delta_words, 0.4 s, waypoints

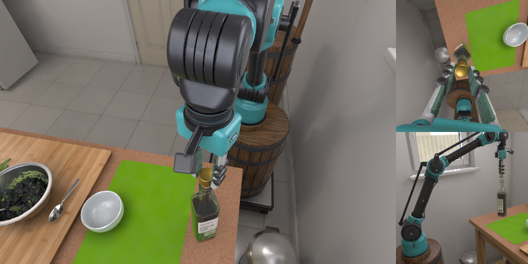R 14 382 229, 0 100 0, -82 0 58, 31. Camera 710, 0 75 66, 100 1 0

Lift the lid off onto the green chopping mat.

R left 116 down 6 away 75 cw 11 close 31
